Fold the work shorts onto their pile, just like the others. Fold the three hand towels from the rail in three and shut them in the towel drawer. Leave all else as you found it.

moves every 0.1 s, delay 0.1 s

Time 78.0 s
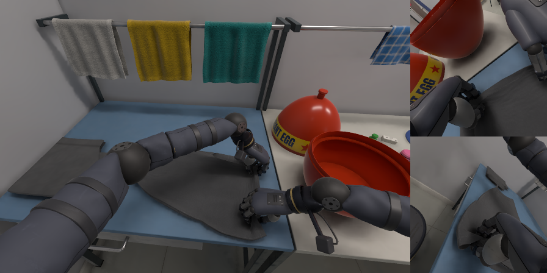C542 R538634303487599504404486524010t516539621i521561624m504566624r487564622l473566610e634573258 L545634346490600501401490511005t516458620i521439624m504437624r488438622l472436609e459578310 E500542

R500503500r500498500l500498500 Lt499507503i500498501
Rt500494502i500502501 Lr500502500l500502500
Rr500499500 Lr500502500
Rt500494502m500500501 Lt499504501
Rl500499500
Rt500494502 Lt499505501m500500501
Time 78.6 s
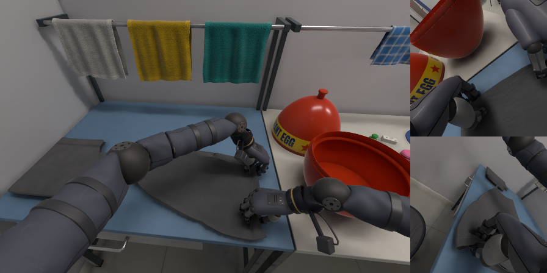C542 R538634303486599504404486524012t516537622i521562625m504565624r487560622l473563610e634573258 L544634346490600501401490511010t516463623i521439624m504437624r488441622l472440609e459577311 E500542

Rr500499500
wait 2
R500504501t499494502 L498504501500500501500
R499504501500500501500t499493502i500502501r500502500l500502500 L496504501500500502500t500504501i500498501r500498500l500498500
R498504501500500503500t499493502i500503501r500505500l500505500 Lm500499500r500495500l500495500
R498505501500500503500t499496501i500501500r500503500l500503500 L495504501500500502500t500502501i500501501m500501500r500496500l500496500
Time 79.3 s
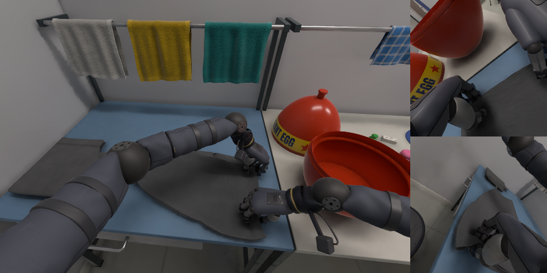C542 R537634303485599505404484524015t515534623i521563625m504565625r487560622l473563610e634573258 L544634346489599501401489510014t515467623i521438625m504437625r488441622l472439609e459577311 E500542

R497505501500500502500t500502500i500498499m500498499r500498500l500498500 L495504501t500496499i500502499r500502500l500502500
R497505501500500502500t501509498i500493498m500496499 L495504501t501488497i500506498m500504499
R497505502t502519493i500489497m500494498 L495504502t502478492i499511496m500507498r500504500l500504500
R497503501t504527487i500484494m500492497 L496503501500500501500t503473488i499514495m500508497
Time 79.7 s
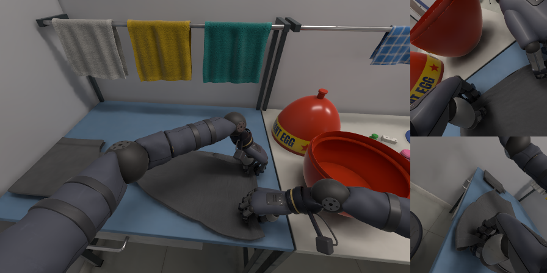C542 R536634304482598505405481524011t515537622i521562624m504564625r487560622l472563610e634574258 L543634346488599501401488510009t516463623i521440624m504439625r488441622l472439609e458577311 E500542

R497502500m500493497r500499500l500499500 L497502500t503476488i499514495m500507497r500502499l500501500
R497502500i499485495 Lt503477488m500507497l500502500
Rt503523488m501494498r500498500l500498500 Li500516494r500502500
Ri499484494 Lm501507498r500502500l501502500
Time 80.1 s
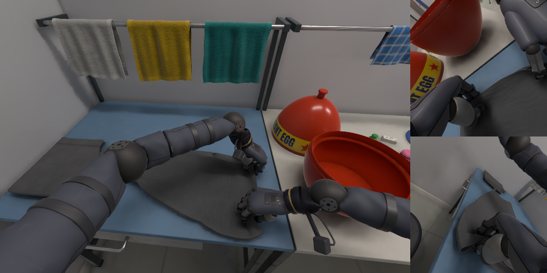C542 R535634304481598505405481524003t516542621i521560624m504560623r487559622l472561610e634574258 L542634346488599501401488510000t516455621i520441624m504443624r488443621l472442609e457577311 E500542

Rt503524488m501493498r500498500l500498500 Lr500502500
Ri499483494m500493498 Lt503478488i498517493m501507497r500502500l500502500
R500502500r500498500l500499500 Lt503477488m500507497
Rt503525487m500492497l500499500 Li498518493
Ri499482493l500498500 Lr500501500
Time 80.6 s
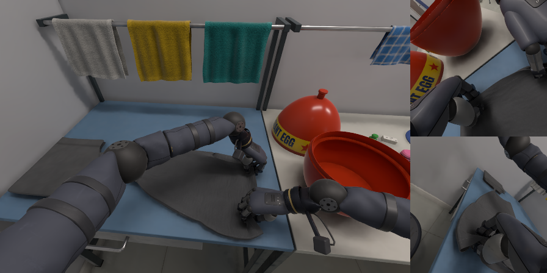C542 R535634304481598505405481524003t515542621i521560625m504559624r487557622l472558610e634575258 L542634346488599501401488510000t515455621i520441625m504444624r488446622l472444609e457577311 E500542

Rt504526487r500498499 L499503501t504477488m501507497
Lm501508497r500501500
Li500519493l500501500
Rm500492497 Lt504476487
Lr500501500
Lt504475487
R499501500i499481493 L498503501
R498498500499500498500 L497499501500500499500i499519492l501501500
R497493501499499496500t504527486r501498500 L495494501500500497500m500508496r500501500
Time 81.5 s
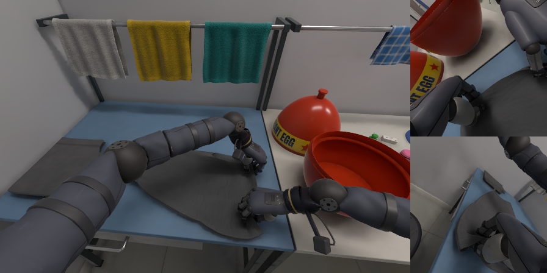C542 R535634304482598505405481524002t515542622i521560625m504559624r487556622l472557610e634574258 L542634347488599501401488510000t515455621i520441625m504444625r488447622l472445609e457577311 E500542

R496488501499499495500m501492497l500499500 L494489501499500495500t504475486i500520492
R496486500499499494500 L494486500499500494500
R497485500499499494500t504528486i500481492r500498500 L495485500500500494500
R496485500498499494500m500492497 L495485500499500494500m501508497
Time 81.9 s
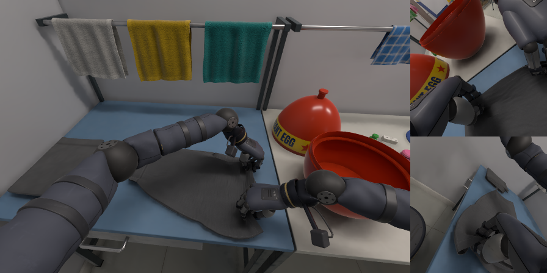C542 R534629304490599503403489523002t515542622i520559625m504558624r488555622l472556610e632574262 L540629347496600500401496510000t515454621i522442625m503445624r488448622l473446609e451577311 E500542

R496487500498499494500m500491497l500499500 L495487501499500494500r500501500
R497489501499499495500i497481492m500491496 L496490501500500495500l500501500
R499493500t503529485r500498499 L498494500t504475487i497519492m501509496
Ri496480492m501491496
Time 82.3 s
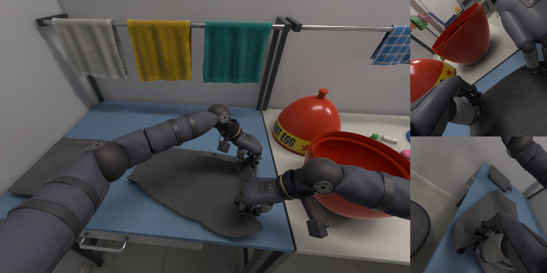C542 R533624304497600501402497521002t517542623i523559625m504558625r487555622l472555610e630573267 L538624347503600500401503510000t516454621i523442625m503445625r488449622l473446609e446578311 E500542

hold
Lt504475486i499520491r500501500
Rm500491496
Rr500498500l500499500 Ll500501500
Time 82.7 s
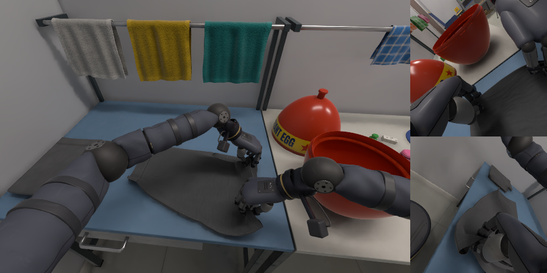C542 R533624304497600501402497521002t515542623i518560626m505558625r487554622l472555610e630573267 L538624347504600500401504510000t516453622i524443625m503445625r488450622l473447609e445578311 E500542

Li495518492
hold
Lt504475486
hold
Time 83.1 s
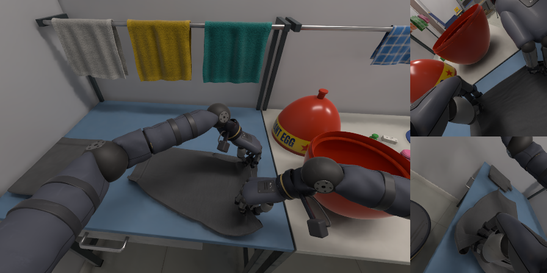C542 R533624304497600501402497521002t515542623i518560626m504557625r487553622l472554610e630573267 L538624347503600500401503510000t514452621i523443625m503445625r488450622l473448609e445578311 E500542

Li496519492
Rt504529485
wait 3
Ri502479491m500491496
L498503501
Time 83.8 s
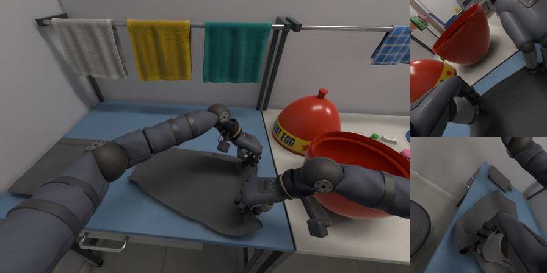C542 R533624304497600501402497521002t515542623i518560626m504558625r487554622l472554610e630573267 L538624347504600500401503510000t513452621i518441626m503445625r488450622l473448609e445578311 E500542

L497507501500500501500
L496510500
L495512500500500501500
L495513501500500502500
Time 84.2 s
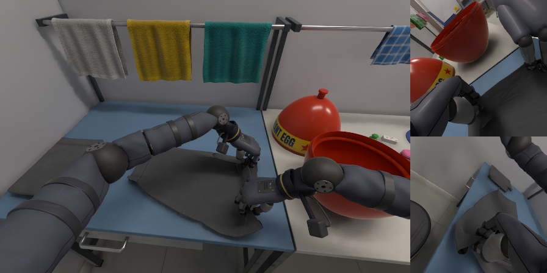C542 R533624304497600501402497521002t516542623i520560626m503558625r487554623l472554610e630573267 L537626347503600500401503510000t513452621i518441626m503445625r488450622l473448609e445579311 E500542

L496511501
L497507500
L498504501500500501500t506476487e500497501
R499500499 L500501501t505484492i502516494m502506497r500498500l500498500
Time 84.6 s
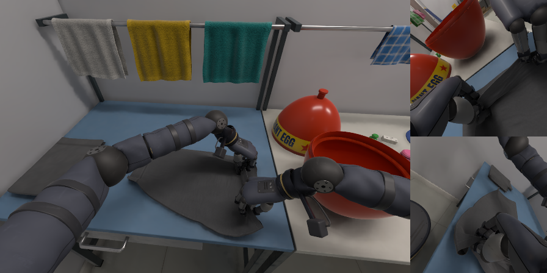C542 R533624304497600501402497521002t516542623i520559626m503558625r487555623l472554610e630573267 L535631347501600499401501510000t513452621i518441626m503445625r488450622l473448609e444581310 E500542

Lt503500499i503507497m501500499r500494500l500495500
Lt501512503i502501499m501496500r500493500l499491500
Lt500514504i500500499r500492500
Lt500514504m501497500r500495500l500495500
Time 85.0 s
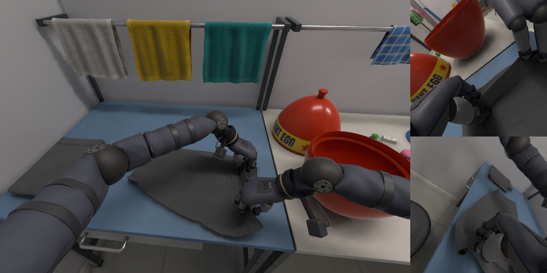C542 R533624304497600501402497521002t516542623i520559626m503558625r487555623l472554610e630573267 L535631347500600499401500510000t515453621i521441626m504444625r488447622l473445609e445580311 E500542

Lt500513501i500496500m500495500r500494500l501495500
L501500499t500513500i500494500m500494500r500494500l501494500
L502500499t499509500i500496500m500497500r500497500l500496500
Lt499512499i500492500m500493500r500492500l500492500
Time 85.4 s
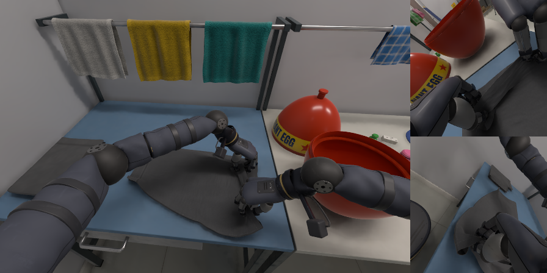C542 R533624304497600501402497521002t516542623i520559626m503558625r487554623l472554610e630573267 L535631347500600499401500510015t516469625i521440625m504439625r488439622l473437609e445580311 E500542

L501499500i500495500m500495500r500495500l500495500
L502498500t499512499i500491500m500491500r500491500l500491500
L503496500501500501500
L505494500t500510499i500492500m500493500r500492500l500493500
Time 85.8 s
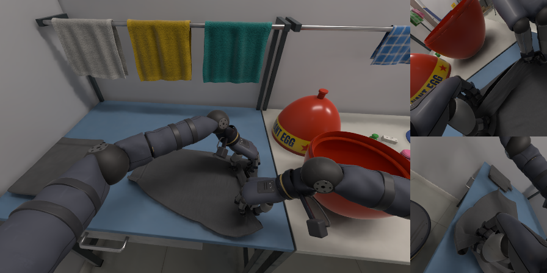C542 R533624304497600501402497521002t516542623i520559626m503558625r487554623l472554610e630573267 L536631347500600499401500510034t515481624i521432625m504432625r488432622l473429609e446579311 E500542

L506492500t500508499i500494500m500494500r500494500l500494500
L506490501t500500501i500495500m500494500r500494500l500494500
L506490500500500501500i500496500m500495500r500495500l500495500
L504493500t500499501i500500501m500501500r500499500l500500499
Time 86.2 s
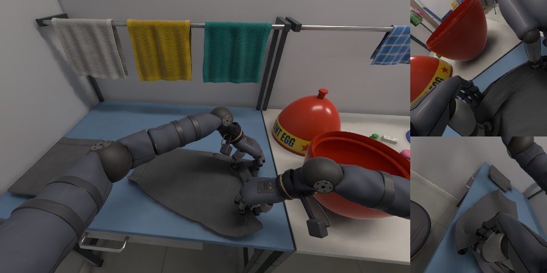C542 R533624304497600501402497521002t516542623i520560626m503558625r487554622l472554610e630573267 L538628347499600500401499510053t515492623i521423625m504424625r487423622l472421610e448577311 E500542

L503495500t501496500i500503500m500503500r500507500l500507500
L502496500t501492500i500507500m500505500r500509500l500508500
Lt500498500i500497500m500497500r500497500l500496500
L500500500i500495500l500493500
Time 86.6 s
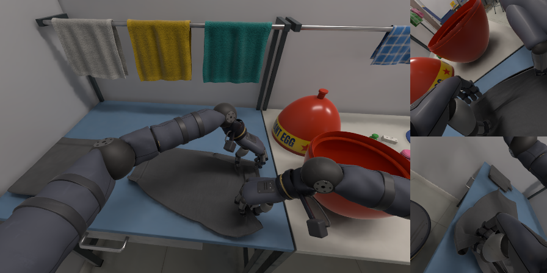C542 R533624304497600501402497521002t516542623i520560626m503558625r487554622l472554610e630573267 L540625347498600500401498510047t515486624i521425625m504424625r487426622l472424609e450576312 E500542

hold
hold
hold
hold
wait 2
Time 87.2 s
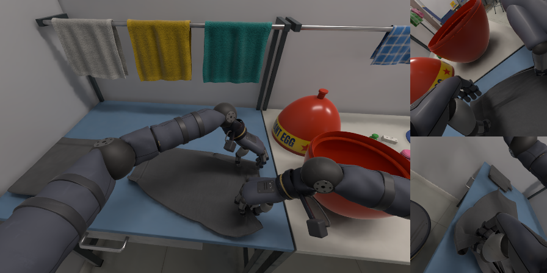C542 R533624304497600501402497521002t516542623i520560626m503558625r487554622l472554610e630573267 L540625347498600500401498510052t515487624i521420625m504420625r487419622l472417609e450576312 E500542

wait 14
R500500500502500499500 L501500501500497500500
R500501499504500499500 L502500502500494500500
R500503499505500499500 L502500502500490500500
R500504499507500499500 L503501502500487500500
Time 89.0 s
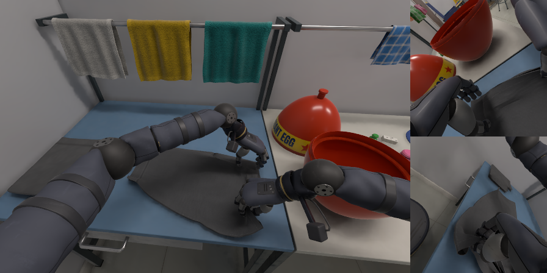C542 R533624304498600504402497521002t516542623i520560626m503558625r487554622l472554610e630573267 L541625348498600500400498506052t515487624i521420625m504420625r487419622l472417609e450576312 E500542

R500504498508500498500 L503502503500486500500
R501503498509500498500 L503502503500485500500
R501502498509500498500 L503503502500485500500e496495501
R500502498508500498500 L502504501500485500500
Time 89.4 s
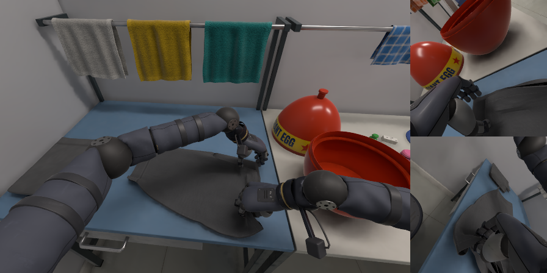C542 R533626304501598517402497521002t516542623i520560626m503558625r487554622l472554610e631574265 L542626349498600499402498482052t515487624i521420625m504420625r487419622l472417609e448575312 E500542

R499501499507500498500 L501504501500486500500
R499501499507500499500 L501505500500488500500
L500508500
L500511500500498500500
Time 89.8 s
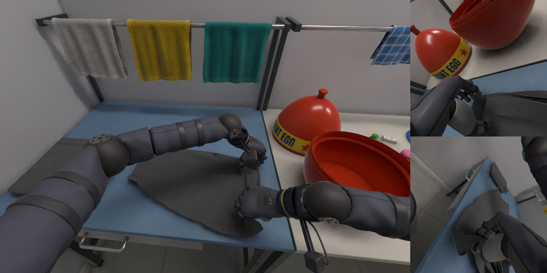C542 R533626303503596527402497521002t516542623i520560626m503558625r487554622l472554610e631575264 L543628349498600499407498463052t515487624i521420625m504420625r487419622l472417609e447574312 E500542

L500512500
L500511499
L500509500
L500507500
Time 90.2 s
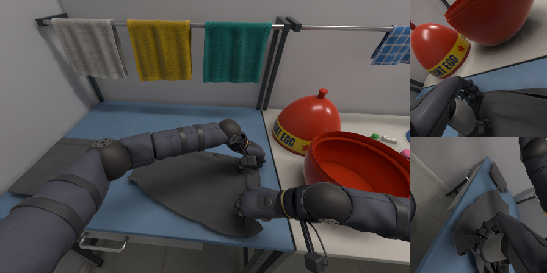C542 R533626303502596528402497520002t516542623i520560626m503558625r487554622l472554610e631575263 L543633349498600499407498462052t515487624i521420625m504420625r487419622l472417609e447576312 E500542

L500505500
L499505500
hold
hold
L498504499500500500500t500495500i500501500r500506500l500506500
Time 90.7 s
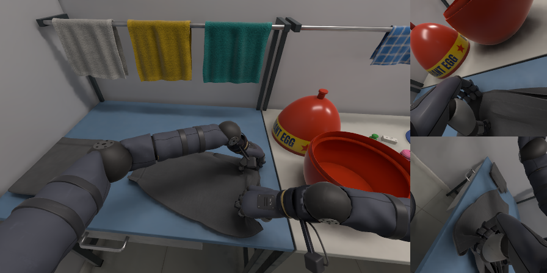C542 R533626304503596528402497520002t516542623i520560626m503558625r487554622l472554610e632575264 L543634350499600499407498463052t515487624i521420625m504420625r487419622l472417609e448577312 E500542

L497504499500500499500t501487499i500506500m500503500
L496504499t502475496i500512499m500506499
L496504499t503464490i500518497m500510498r500503500l500502500
L497504499500500499500t503468490i500517496m500511498r500504500l500504500
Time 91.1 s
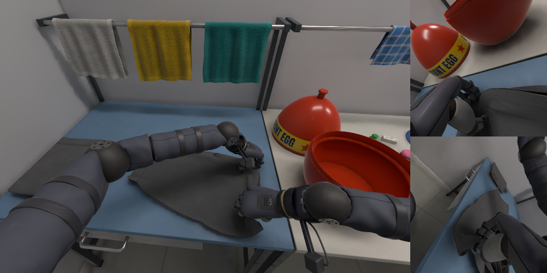C542 R533626304502596528402497520002t516542623i520560626m503558625r487554622l472554610e632575264 L542634349499600500407499463039t515478623i521425625m504422625r487424622l472423609e446578312 E500542

L497503499t502481493i500514497m500510499r500507500l500507500
L496502499t500497500i500507499r500508500l500508500
L496501498t500504503i500504500m500504501r500508500l500508500
L497502498501500499500t499507504i500502500m500501501r500506500l500506500
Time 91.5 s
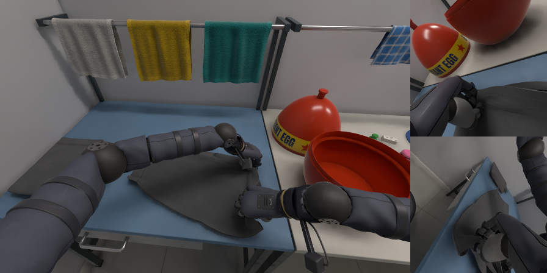C542 R533626304502596528402497520002t516542623i520560626m503558625r487554622l472554610e631575263 L541634349501600500407500462003t517453617i521437623m504435623r487432622l472430609e445578311 E500542

L497502499t499508504i500501501m500501501r500505500l501505500
Lt499508504i500500501m500500501
Lt499508503i500499501r500502500l500502500
L498502500r500502500l500502500
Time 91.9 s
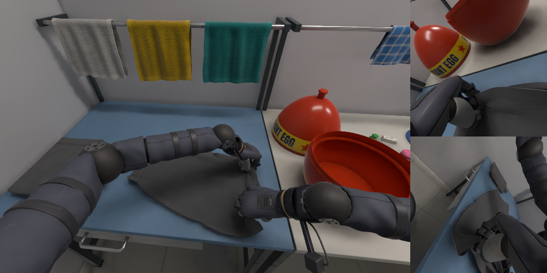C542 R533626304502596528402497520002t516542623i520560626m503558625r487554622l472554610e631575263 L540634348502600501407502463008t516459621i521438624m504436624r487438622l473436609e443579311 E500542

Lt500506502r500502500l500502500
Lt500506502
Lt500506502
Li500499501
L499503500500500499500t500507502i500498501r500498500l500498500
L499503500501500498500t500508502m500499501r500495500l500495500
L498504500501500496500t500509502i500497500m500498501r500493500l500493500e493503499
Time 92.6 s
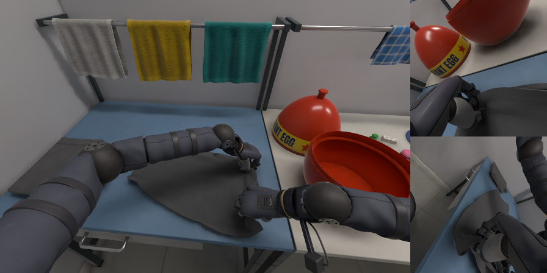C542 R533626304502596528402497520002t516542623i520560626m503558625r487554622l472554610e631575263 L540634348502600501407502463012t515463623i521437625m504435625r487440622l473438609e442579311 E500542

L498504500502500495500t499507501i499500500m500501500r500497500l500497500
L498504500502500495500t499508502i500501500
L498505500501500496500t499503502i500504500m500505500r500504500l500504500
L498505500501500497500t500498500i500503499m500501499r500506500l500505500
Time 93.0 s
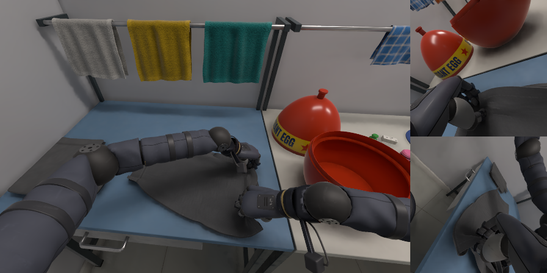C542 R533626304502596528402497520002t516542623i520560626m503558625r487554622l472554610e631575264 L541634349510599504408510463015t515466623i521435625m504435625r487435622l472433609e439580311 E500542

Lt502484495i500510497m500505498l500505500
L498506500500500499500t503472488i499516494m500508497r500505500l500505500
L498504500500500499500t503474487i499516494m500509497
L498502500501500499500t503479489
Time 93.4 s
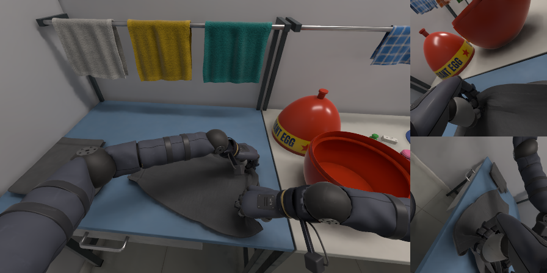C542 R533626304502596528402497520002t516542623i520560626m503558625r487554622l472554610e631575263 L540634348513599505408514463000t516455620i521442624m504441624r487441622l472439610e438581310 E500542

L499502500501500499500i499515494m500505498r500502500l500502500
L499501500500500499500t503480489i500516494
Lt503479489m501505499r500502500l500502500
Li500517494
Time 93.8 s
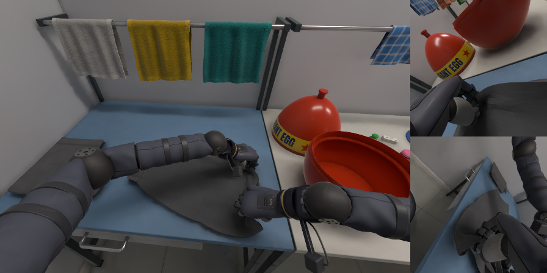C542 R533626304502596528402497520002t516542623i520560626m503558625r487554622l472554610e631575263 L540634348514599506408515463000t516453620i520441624m504444623r487443622l472442610e436582310 E500542

Lr500502499l500502500
Lt503480489i498519493m500505498r500502499
Lr500502500l500502500
Lt503480489r500502500
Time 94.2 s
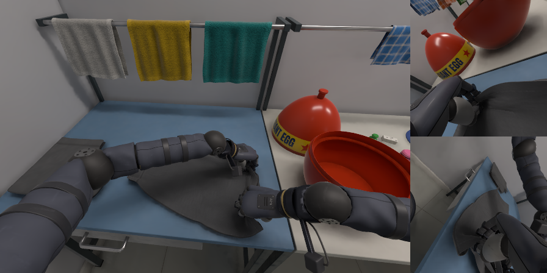C542 R533626304502596528402497520002t516542623i520560626m503558625r487554622l472554610e631575263 L540634348514599506408516463000t516451619i523441625m505447623r487445621l472444610e436582310 E500542

Li496519492m500503499
hold
Ll500501500
Li498520492
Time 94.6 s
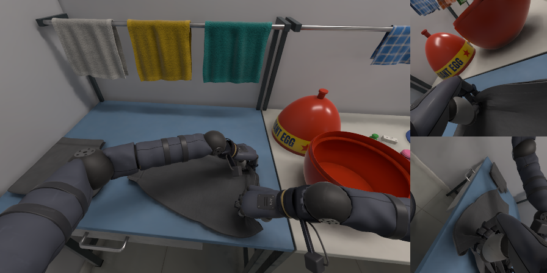C542 R533626304502596528402497520002t516542623i520560626m503558625r487554622l472554610e631575263 L540634348515599506408516463000t514449619i522441625m504448623r487447622l472445610e436582310 E500542

Lt505481490
hold
R500498500499501499500 L498497501500503500500r500501500
R499495501 L497491501500506501500t505481489i498521491m501504498
R498494501498500499500 L497486501500507501500r500501500l500501500
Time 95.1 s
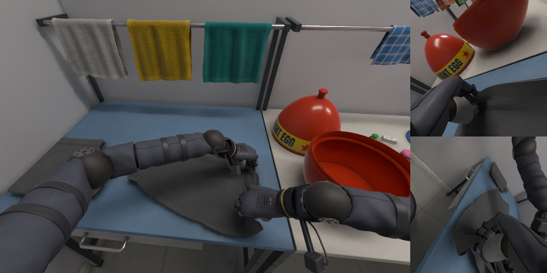C542 R533626304503596527402497521002t516542623i520560626m503558625r487554622l472554610e631575264 L540634348515599505408515465000t514449619i522440626m504448623r487447621l472446610e436582310 E500542

R498494500497500499500 L497483500500508500500
R499493500497500499500 L496483500500508500500
R498493501497500500500 L496483501500508500500
R498494501498500500500 L496485501499507501500
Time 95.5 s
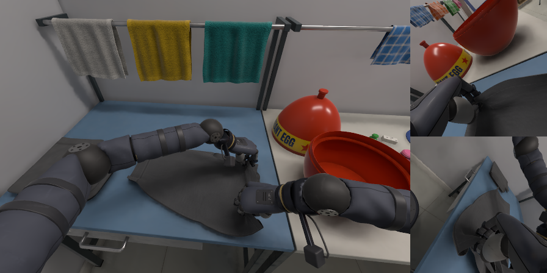C542 R532623304504597523402499521002t516542623i520559626m503558625r487554622l472554610e630575266 L538627348514599504404515476000t514449619i522440626m504448623r487448621l472447610e435579310 E500542

R499495500498500499500 L497488501500506501500
L499493500500504500500
R500499500
R500500500
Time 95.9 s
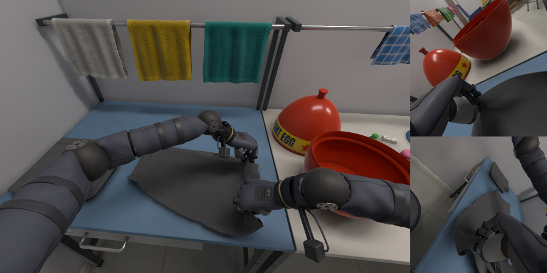C542 R532621304505598520402501521002t516542623i520559626m503558625r487554622l472554610e630574268 L537622349514599502402514485000t514449619i522440626m504448623r487448621l472447610e435577311 E500542

hold
hold
R497497500e498496505 L497496500500501499500
R494493500499500499500 L495491500500502499500
R491490501499500498500 L492487501500503498500
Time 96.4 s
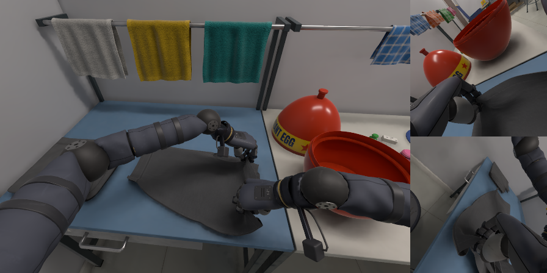C542 R531620304505598520402501521002t516542623i520559626m503558625r487554622l472554610e629573269 L536621349515599502402515486000t514449619i522440626m504448623r487448621l472447610e435577311 E500542

R489488502499500498500 L490485501500504497500e490495500
R487486502498500497500 L487483501500505496500
R485485502498500497500t504530484 L485481502500506496500
R481484502498500496500 L482480502500506496500
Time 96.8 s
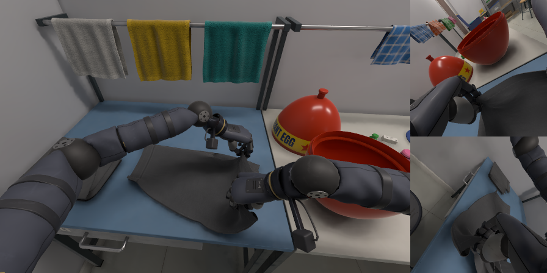C542 R527615304508598518402504521002t516542623i520559626m503558625r487553622l472554610e624573277 L532615349519598501402519491000t514449619i522440626m504448623r487448621l472447610e430575311 E500542

R478485502498500496500 L479480502500506495500
R477486502498500496500 L477482502500506495500
R476487502498500496500 L476484503500505495500
R474488503498501496500 L474485503500503495500
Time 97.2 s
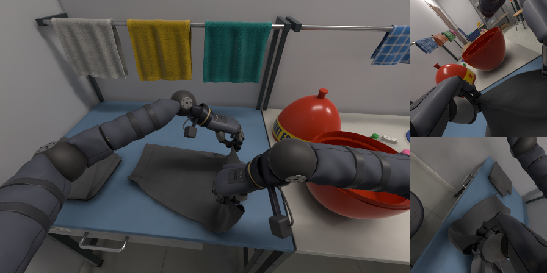C542 R517608305515598515403512521002t516542623i520559626m503558625r487553622l472554610e614571290 L523606350526596499404526501000t514449619i522440626m504448623r487448621l472447610e423576309 E500542

R472489503498501496500 L471486503500502495500
R471490503499500496500 L469486503500502495500e478499492
R470491503499500496500 L469487503499502495500e479499491
R470492503498500496500 L469490503499502495500e480504489
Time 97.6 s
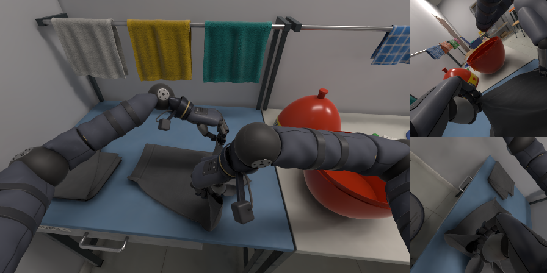C542 R505604307521597512404518521002t516542623i520559626m503557625r487553622l472554610e598568303 L510599352534594499406534504000t514449619i522440626m504448623r487448621l472447610e414576305 E500542

R470494503498500496500 L468493503500502495500e481505489
R471496503498500497500 L469495504500501495500e482505489
R472498503498500497500 L469498504499501495500e484505489
R473501503499500497500 L469502503499501496500e485505489
